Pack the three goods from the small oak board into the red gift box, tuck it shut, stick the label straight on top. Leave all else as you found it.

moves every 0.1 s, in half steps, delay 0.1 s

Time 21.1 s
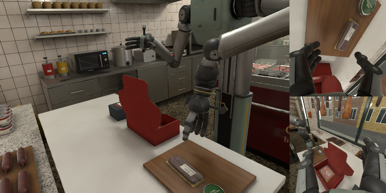C520 R492513498481506402403484518126t500425645i523574647m500574647r477574647e552556600 L535590389472595487443472422092t500556645i523446647m500446647r477446647e623491379

L520518403532502506500e520492499
L518516403532502506500e500498500
L518516401532502506500e476512502
L517518415528502506500e460514503
L512514431522502505500e446518505
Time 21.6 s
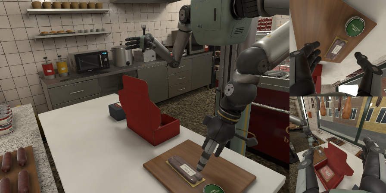C520 R492513498481506402403484518126t500425645i523574647m500574647r477574647e551556600 L540596362467593516443493418092t500556645i523446647m500446647r477446647e622491380

L509506453514500503500
L505500484
hold
L502496504500500500500
hold
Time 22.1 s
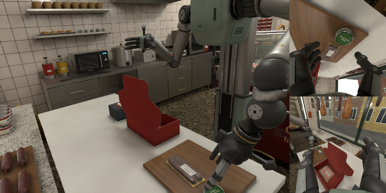C520 R491513498481506402403484518126t500425645i523574647m500574647r477574647e552556600 L541597354465591524442500418092t500556645i523446647m500446647r477446647e616493380

hold
L499516492t500495500i500503500m500502500r500503500
L499534482t500494500i500505500m500504500r500504500
L499548480i500505500r500504500
L497550482i500505500m500504500r500505500
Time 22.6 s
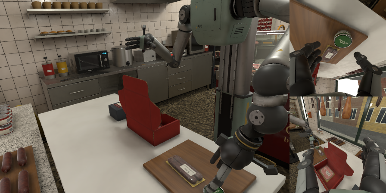C520 R492513498481506402403484518126t500425645i523574647m500574647r477574647e552556600 L541601352465591525442500418088t500553645i523448647m500447647r477448647e612496381

L501546490i500504500m500504500r500505500
L500532498t500498500i500503500m500504500
L502516502t500497500m500504500
Lt500501500m500499500r500501500
Lt500496500i500505501m500502500r500503500
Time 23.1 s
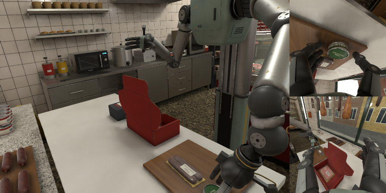C520 R492513499481506402403484518126t500425645i523574647m500574647r477574647e552556600 L540611349465590525443501418078t500549645i523453646m500454647r477454647e603503385

Lt500489500i500507501m500505500r500507500
Lt500488500i500508501m500507500r500507500
L500502502t500484498i500512500m500509499r500509499
L500500502t500482497i500517499m500512499r500512499
Lt500483497i500520499m500512499r500512499
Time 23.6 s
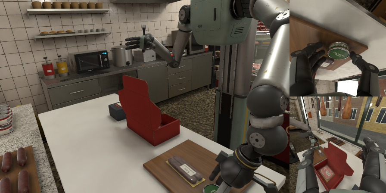C520 R492513499481506402403484518126t500425645i523574647m500574647r477574647e552556600 L540611349466591525443501418057t500536644i523457646m500461646r477463646e603503385

Lt500484497i500517499m500514499r500512499
Lt500484496i500510499m500519497r500510498
Lt500483496i500507500m500521497r500507499
hold
hold
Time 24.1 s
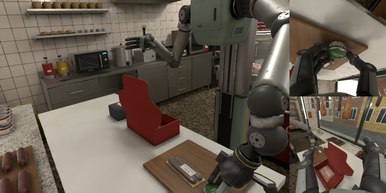C520 R492513498481506402403484518126t500425645i523574647m500574647r477574647e552556600 L540611349466591525443501418052t500532644i523470646m500462647r477473646e603503385

L502488500
L502472502498500500500
L499450512496500500500
L500438526492500499500
L497448552484500497500
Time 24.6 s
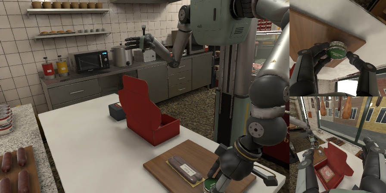C520 R491513498481506402403484518126t500425645i523574647m500574647r477574647e552556600 L540603351466592522443498418052t500532644i523470646m500463647r477474646e612496381

L493462577478500497500
L490470593472500496500
L486474603468498494500
L483474611466500494500
L485476611468500494500
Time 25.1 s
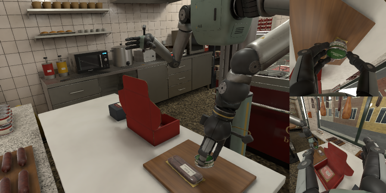C520 R492513498481506402403484518126t500425645i523574647m500574647r477574647e552556600 L537595374470595496443479421052t500532644i523470646m500463647r477474646e625491380

L485474611470502496500
L485476609474504498500
L483478605482506501500
L481478605492508502500
L479480606502510504500
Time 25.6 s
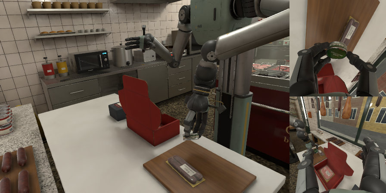C520 R491513498481506402403484518126t500425645i523574647m500574647r477574647e551556600 L533589400471593478440464428052t500532644i523470646m500463647r477474646e616494380

L474482602512514507500
L470486598523518509500
L464490596527520508500
L456494593526518506500
L446498592524516502500
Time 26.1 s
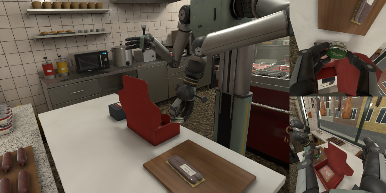C520 R492513498481506402403484518126t500425645i523574647m500574647r477574647e552556600 L524586430462593500431472433052t500532644i523470646m500463647r477474646e606499383

L437500588522514499500e429516522
L433504586520512495500e418514529
L433504582518510493500
L433506582518510493500
L435506580516510493500
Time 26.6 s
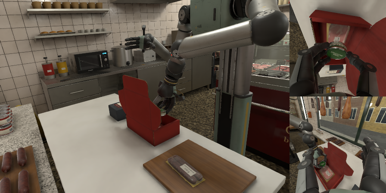C520 R491513499481506402403484518126t500425645i523574647m500574647r477574647e552556600 L506587453468592521423488437052t500532644i523470646m500463647r477474646e585504392

L437506578516510493500
L442504570516510493500
L451504557512508495500
L468502540508506498500
L489498519
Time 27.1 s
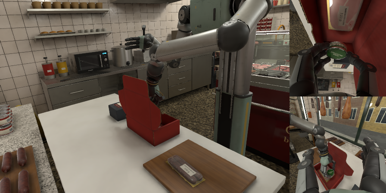C520 R491513499481506402403484518126t500425645i523574647m500574647r477574647e552556600 L491589470476591535418500443051t500532644i523470646m500463647r477474646e568507404

L500496502
hold
hold
hold
L492522504
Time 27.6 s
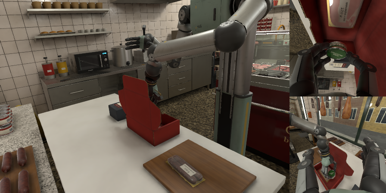C520 R491513499481506402403484518126t500425645i523574647m500574647r477574647e552556600 L491589471476591535418500443051t500532644i523470646m500463647r477474646e568507405

L485546509
L487568509
L492578506
L498578502
L500560500
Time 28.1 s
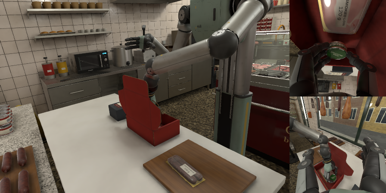C520 R491513499481506402403484518126t500425645i523574647m500574647r477574647e552556600 L488605473477591535418501443051t500532644i523470646m500463647r477474646e566513411

L504546500
L504530500
L502514498
hold
L502506500
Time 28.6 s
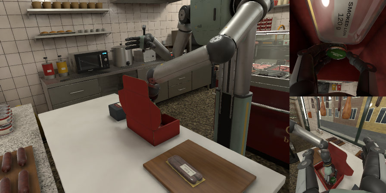C520 R492513499481506402403484518126t500425645i523574647m500574647r477574647e552556600 L488613473476591535418501443052t500532644i523471646m500463647r477474646e565518415

hold
Lt500486497i500504500m500515498r500504500
L502504500t500495499i500501500m500505499r500501500
L502502500t500501500i500499500m500499500r500499500
hold
L504502500i500499500m500499500r500498500
L504502500t500501500i500498500
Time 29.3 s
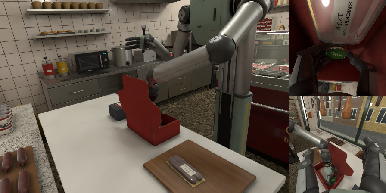C520 R491513499481506402403484518126t500425645i523574647m500574647r477574647e552556600 L488613473476591535418501443055t500534644i523470646m500461647r477473646e565518415

Lt500503500i500496500m500497500r500496500
Lt500507500i500490501m500493500r500488501
Lt500510500i500485501m500492500r500481501
Lt500508500i500483501m500495499r500486500
Li500484501m500499499r500494500
Li500487501m500501500r500501500
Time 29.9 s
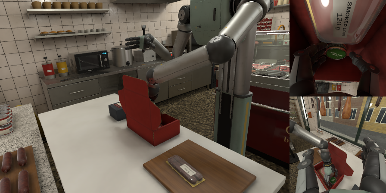C520 R491513499481506402403484518126t500425645i523574647m500574647r477574647e552556600 L487613472476591535418500443072t500543645i523460646m500453647r477456646e565518415

L504500502t500504500i500485500m500498500r500498500
L506494502t500505500i500486500r500497500
L506472502
L504444500i500502500m500501500e499472480
L506418500498498500500i500508500e498458472
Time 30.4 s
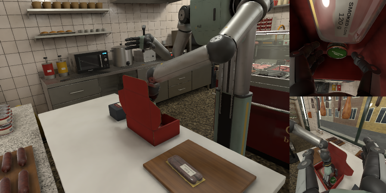C520 R491513499481506402403484518126t500425645i523574647m500574647r477574647e552556600 L488611473476591535418500443077t500547645i523444646m500452646r477454646e566517414

L514406495496498500500i500509500
L536422474488496505500
L561446452480494507500
L576462437477494509500
L582472431475494510500
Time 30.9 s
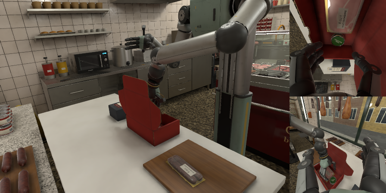C520 R491513499481506402403484518126t500425645i523574647m500574647r477574647e551556600 L495592467472592526420492441077t500548645i523453646m500453646r477454646e571507402

L580478427474494508500
L576482427474494508500
L569488426474494504500
L565490418474496502500e548474471
L559494412476496500500
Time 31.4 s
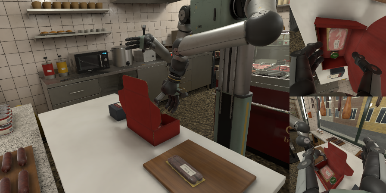C520 R491513499481506402403484518126t500425645i523574647m500574647r477574647e551556600 L516586445464593500425471441077t500548645i523453646m500453646r477454646e590500388

L556500408478498497500
L550506407480498495500
L544508403482498495500
L530512404484500495500
L522518400486502493500
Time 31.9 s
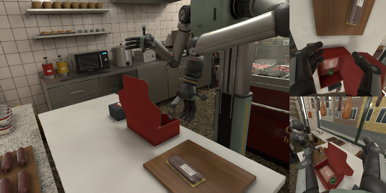C520 R492513498481506402403484518126t500425645i523574647m500574647r477574647e552556600 L529587418466592482425462446077t500548645i523453646m500453646r477454646e606496382

L510524399490502493500
L500528400494502494500e524490495
L488532405496502494500
L480530411498504496500
L480526429500504496500
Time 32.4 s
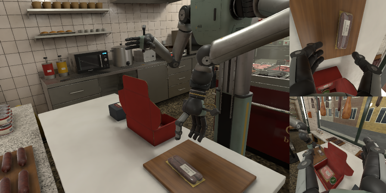C520 R492513498481506402403484518126t500425645i523574647m500574647r477574647e551556600 L529595391472593475422463450077t500548645i523453646m500453646r477454646e611495381

L485520451502502498500
L493510476
L500500494
L502496502498500500500
hold
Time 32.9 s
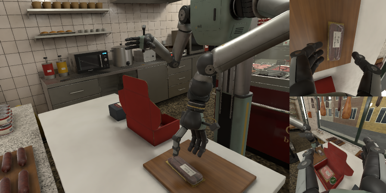C520 R491513498481506402403484518126t500425645i523574647m500574647r477574647e551556600 L526599382473593477420465451077t500548645i523453646m500453646r477454646e610495381

hold
hold
hold
L500498504
hold
L500498504
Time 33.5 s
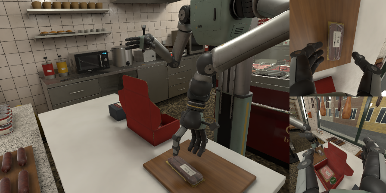C520 R491513498481506402403484518126t500425645i523574647m500574647r477574647e551556600 L526599382473593476420464452077t500548645i523453646m500453646r477454646e610496381

hold
hold
hold
L500506498512502493500t500498500i500504500m500504500r500504500
L498514492523504489500t500495500i500506500m500505500r500505500
L493522486531506484500t500496500m500505500r500505500
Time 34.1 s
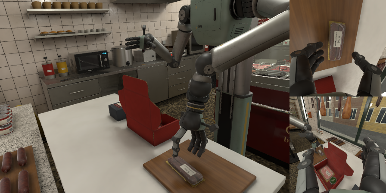C520 R492513498481506402403484518126t500425645i523574647m500574647r477574647e551556600 L526600382475595482419470450075t500548645i523455646m500455646r477456646e609496382

L493526484537506482500t500497500i500505500m500505500r500505500
L493532486537506482500t500496500i500504500m500505500
L495536488533504484500t500495500
L498536496521502491500t500494500i500503500r500503500
L500532500t500499500i500501500r500501500
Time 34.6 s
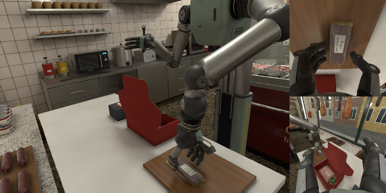C520 R491513498481506402403484518126t500425645i523574647m500574647r477574647e551556600 L524610379491598515414499450061t500541645i523462646m500462646r477462646e592501388

L502520502t500498500i500501500m500501500r500501500
L502506502500500500500t500499500m500500501
Li500500501m500500501
Li500499501m500499500
Lt500498500i500501501m500502499r500502500
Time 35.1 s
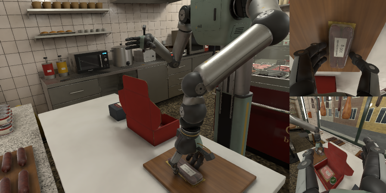C520 R492513499481506402403484518126t500425645i523574647m500574647r477574647e552556600 L524612379492598516413501450060t500540645i523463646m500462647r477462646e590503389

Lt500495500i500505501m500506499r500505500
Lt500492500i500509501m500509500r500508500
Lt500489500i500512500m500511500r500510500
Lt500492500i500512500m500510500r500511500
Lt500503500i500512500m500499500r500505500
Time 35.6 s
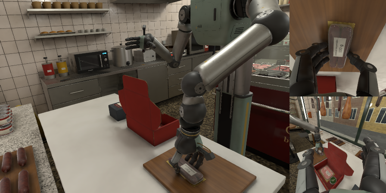C520 R492513499481506402403484518126t500425645i523574647m500574647r477574647e551556600 L524612379492598516414501450045t500533645i523469647m500470647r477471647e590503389

Lt500496499i500498500m500503499r500501499
Lt500487497i500499499m500507498r500504498
Lt500479495i500503499m500510498r500508498
Lt500480494i500506499m500511497r500510498
Lt500480494i500508499m500513497r500511498
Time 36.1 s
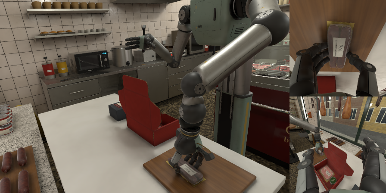C520 R491513498481506402403484518126t500425645i523574647m500574647r477574647e551556600 L524612379492598516413501450043t500531645i523469646m500470647r477471646e590503389

hold
Lt500481495
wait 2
L502490500
L502474502
L502454506496500502500
L509442515494498502500
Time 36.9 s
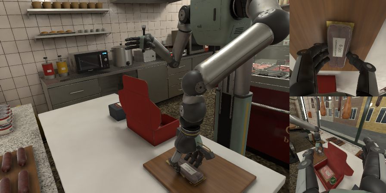C520 R491513498481506402403484518126t500425645i523574647m500574647r477574647e551556600 L524610379492598516413500450043t500530645i523470646m500470647r477471646e591501388

L518444537487496509500
L527452554479494513500
L533456572473492516500
L529460584473492518500
L526462595475492522500
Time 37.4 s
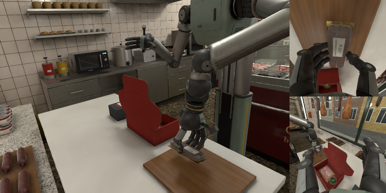C520 R492513498481506402403484518126t500425645i523574647m500574647r477574647e552556600 L529597389483598500416485447043t500530645i523470646m500470647r477471646e608495381

L520462599481492521500
L508466598491494519500
L494470599503496516500
L478476596515498511500
L461484589524502506500
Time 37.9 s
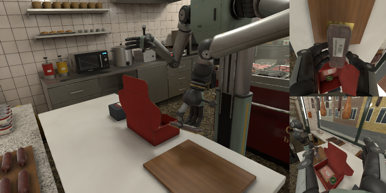C520 R491513498481506402403484518126t500425645i523574647m500574647r477574647e551556600 L531587417465593487426464444043t500530645i523470646m500470647r477471646e611497381

L451492583526504500500e448508509
L443496580526506494500
L437500578521506489500
L435504576517506485500
L435506576515504483500
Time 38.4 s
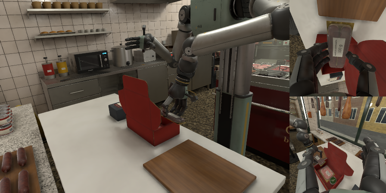C520 R491513498481506402403484518126t500425645i523574647m500574647r477574647e551556600 L517587439469595509422480440043t500530645i523470646m500470647r477471646e591500388

L435506574515504481500
L444506562513504483500
L457504549509504485500
L476502532505504492500
L491498515
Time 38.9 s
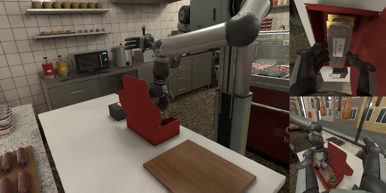C520 R491513499481506402403484518126t500425645i523574647m500574647r477574647e551556600 L503589455484597520418498442043t500530645i523470646m500470647r477471646e573503399

hold
hold
hold
hold
hold
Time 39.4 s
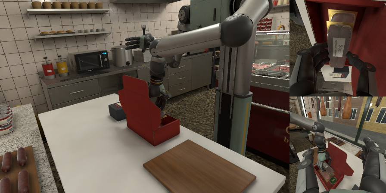C520 R492513499481506402403484518126t500425645i523574647m500574647r477574647e552556600 L501589456485597521418500443043t500530645i523470646m500470647r477471646e571503400

L502500498
hold
hold
hold
L500514496494500494500
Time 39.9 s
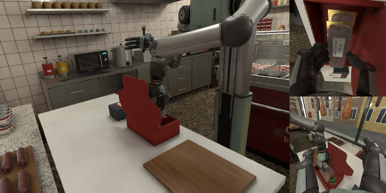C520 R491513499481506402403484518126t500425645i523574647m500574647r477574647e551556600 L501589456485597521418500443043t500530645i523470646m500470647r477471646e571503400

L497532490487500491500
L496552492490500493500
L500566496494500496500
L504566498
L504550498
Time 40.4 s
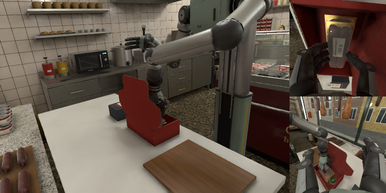C520 R491513499481506402403484518126t500425645i523574647m500574647r477574647e551556600 L500600455491598515418501443043t500530645i523470646m500470647r477471646e566506406

L504536500e495512512
L504526500i500506500m500514497r500512497
L500512500
L502504500
hold
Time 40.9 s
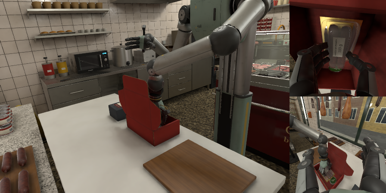C520 R491513499481506402403484518126t500425645i523574647m500574647r477574647e552556600 L501610454490598514418500443043t500530645i523470647m500470647r477471646e566510409

hold
L502496500t500485496i500505499m500510498r500509498
Lt500495499i500502500m500504500r500503500
L502496500t500501500i500499500m500499500r500499500
hold
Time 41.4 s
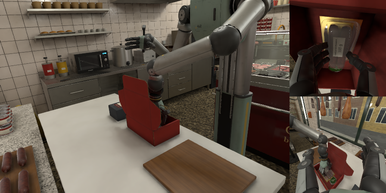C520 R491513499481506402403484518126t500425645i523574647m500574647r477574647e552556600 L500610454490598515418500443044t500531645i523469647m500469647r477471647e566510409

Li500499500r500499500
Lt500501500i500499500m500499500r500499500
Lt500503500i500497500m500497500r500497500
Lt500504500i500496500m500496500r500496500
L502486502t500502500i500498500m500498500r500497500
L504460502t500505500i500496500m500496500r500495500
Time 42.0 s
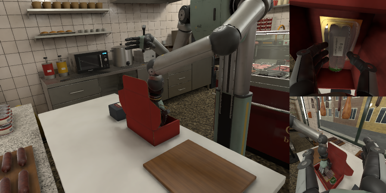C520 R491513499481506402403484518126t500425645i523574647m500574647r477574647e552556600 L501609454490598514418500443051t500535645i523466647m500466647r477467646e566510408

L508432499502496504500t500508500i500493500m500493500r500492500
L516412499507490510500t500509500i500492500m500492500r500491500
L528412494513478523500
L543426487522462539500
L553444485533450546500
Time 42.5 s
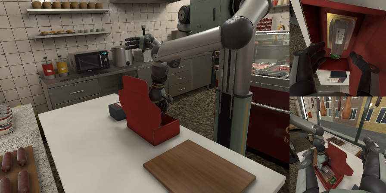C520 R491513499481506402403484518126t500425645i523574647m500574647r477574647e552556600 L503592454480596518423496436067t500543645i523459647m500458647r477458646e575504398

L549450483541444544500
L539454486546444537500
L525460488552446531500
L515466489558448526500e606498491
L511468489562446522500
